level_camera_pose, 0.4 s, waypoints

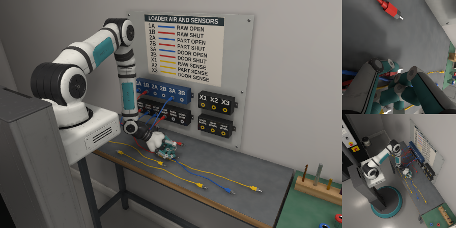R -16 739 1012, 74 67 3, 27 -27 -92, 21, tips 0 -14 145, -14 4 120, 15 22 108, -9 11 146, 20 7 92. Base. Camera 1646, -2 46 89, 100 4 0
R496685503574567503527473408021t500500500i500500500m500500500r500500500l500500500 B500500500

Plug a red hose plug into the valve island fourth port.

R496686503574567503528474408021t500501499i500500498r499501500l500500502
